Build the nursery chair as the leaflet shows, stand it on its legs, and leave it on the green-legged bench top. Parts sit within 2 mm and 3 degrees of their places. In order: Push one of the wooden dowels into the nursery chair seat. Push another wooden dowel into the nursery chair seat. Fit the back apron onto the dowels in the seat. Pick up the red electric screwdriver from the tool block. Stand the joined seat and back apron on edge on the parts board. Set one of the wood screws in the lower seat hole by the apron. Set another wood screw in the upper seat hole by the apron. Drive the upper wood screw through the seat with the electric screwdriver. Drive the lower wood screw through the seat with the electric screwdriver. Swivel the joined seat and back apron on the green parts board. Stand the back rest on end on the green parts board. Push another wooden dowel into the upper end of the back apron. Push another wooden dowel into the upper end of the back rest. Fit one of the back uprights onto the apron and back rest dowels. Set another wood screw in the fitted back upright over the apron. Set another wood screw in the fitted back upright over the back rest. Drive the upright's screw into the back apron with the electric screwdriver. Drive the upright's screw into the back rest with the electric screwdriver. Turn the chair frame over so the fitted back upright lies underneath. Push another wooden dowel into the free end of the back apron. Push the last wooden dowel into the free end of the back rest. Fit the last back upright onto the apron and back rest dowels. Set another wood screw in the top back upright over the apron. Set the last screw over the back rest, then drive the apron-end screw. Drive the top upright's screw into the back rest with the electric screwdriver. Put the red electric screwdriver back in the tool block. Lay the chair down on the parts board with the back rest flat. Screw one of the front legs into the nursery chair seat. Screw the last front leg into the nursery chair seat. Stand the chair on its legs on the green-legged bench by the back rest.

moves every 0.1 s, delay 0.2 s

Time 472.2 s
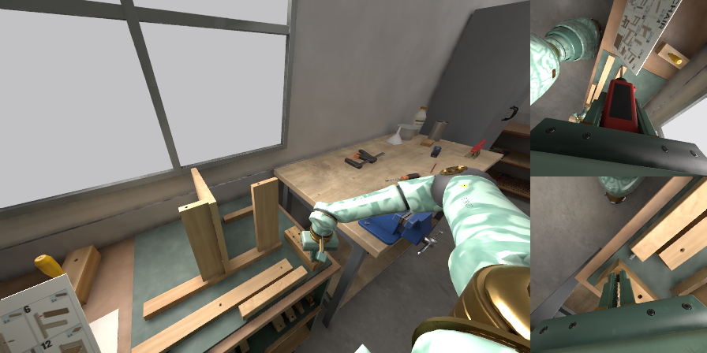C532 R544650345500600500400500498006e598552322 L388535277520596520432499573042e374523207 E469532

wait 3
R500488499
R499476499
R495468499
R489465499
R480461498499500500500
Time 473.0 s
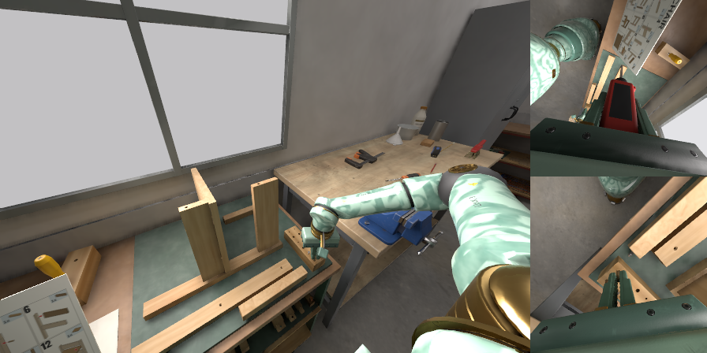C532 R543644345500600500400500498006e599550321 L389535277520596520432499573042e374523207 E469532

R475457498
R472454497
R472453497499500499500
R472453497498500499500
R471454498
